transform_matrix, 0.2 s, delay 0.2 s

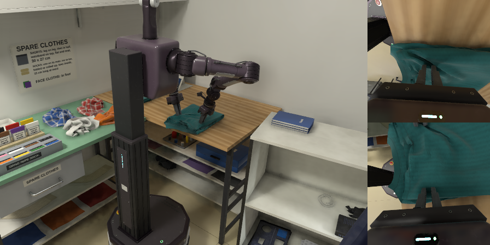R 379 -102 854, -1 34 -94, 100 1 0, 13. L 371 80 854, 0 -34 -94, 100 0 0, 13. Base. Camera -1009 -1102 1661, 70 57 -43, 64 -77 2
right matrix: -0.005 1.000 -0.007 0.379 0.941 0.007 0.338 -0.102 0.338 -0.005 -0.941 0.854; gripper: 0.013
left matrix: -0.005 1.000 -0.002 0.371 0.939 0.004 -0.345 0.080 -0.345 -0.003 -0.939 0.854; gripper: 0.013
base: 0.000 0.000 0.000

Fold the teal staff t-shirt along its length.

right matrix: 0.000 1.000 0.004 0.379 0.941 -0.001 0.338 -0.103 0.338 0.003 -0.941 0.831; gripper: 0.010
left matrix: 0.001 1.000 -0.003 0.371 0.941 -0.002 -0.337 0.080 -0.337 -0.003 -0.941 0.830; gripper: 0.010
